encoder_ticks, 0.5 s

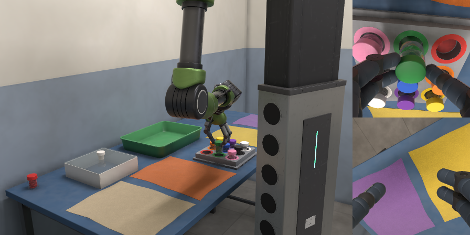R joints 37 -2 118 -31 -90 -134, 359 -499 228, 0 1 -100, 0 100 1, 60, tips 0 -39 145, 12 38 146, -12 38 146. L joints -60 -21 111 -40 -75 -88, 284 -6 90, 8 -20 -98, 93 37 0, 28, tips 0 24 145, 12 -20 146, -12 -22 146. Torso joints 745. Base. Camera -779 835 555, 83 -50 -26, -52 -85 -3
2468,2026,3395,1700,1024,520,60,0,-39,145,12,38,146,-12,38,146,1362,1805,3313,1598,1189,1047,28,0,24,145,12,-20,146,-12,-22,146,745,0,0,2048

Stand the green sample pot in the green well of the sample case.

2468,2026,3395,1700,1024,520,60,0,-39,145,12,38,146,-12,38,146,1360,1809,3288,1594,1201,1056,13,0,14,143,12,-12,144,-12,-13,144,745,0,0,2048
